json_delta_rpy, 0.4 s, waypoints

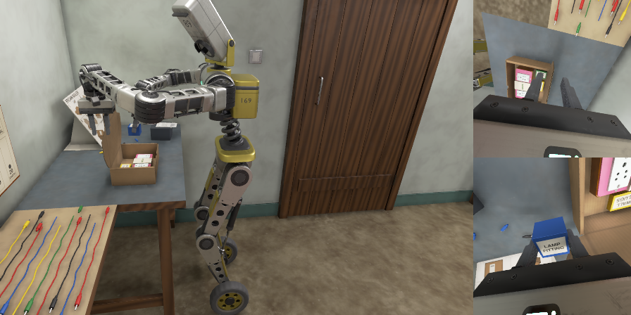R 432 -182 137, 26 -1 -97, 2 100 0, 53. L 491 201 258, -1 0 -100, 100 1 -1, 36. Base. Camera 193 1317 657, -17 -89 -41, -99 16 5

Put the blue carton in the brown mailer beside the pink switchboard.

{"right": {"position": {"x": 4.5, "y": 116.3, "z": -6.4}, "rotation": {"roll": 0.2, "pitch": 0.0, "yaw": 1.6}, "grip": 0.39}, "left": {"position": {"x": 0.1, "y": 0.0, "z": 0.1}}, "base": {"forward": 0.2, "left": 0.1, "turn_left": 0.0}}
